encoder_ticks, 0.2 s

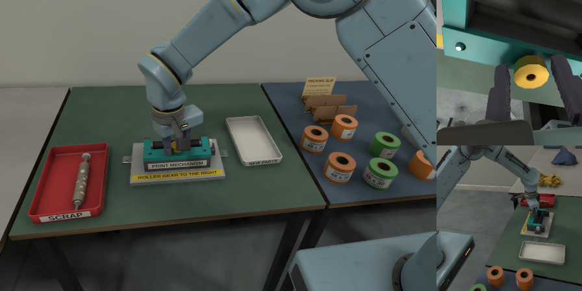R joints -50 46 -3 90 -11 52 4, 442 423 76, 0 0 -100, 46 -89 0, 38. Torso joints 504. Camera -63 432 510, 75 -18 -64, -18 -98 7
1483,2566,2017,3073,1925,2640,2098,38,504

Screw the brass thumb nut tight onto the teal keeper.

1538,2557,2103,3094,1840,2630,1851,38,504
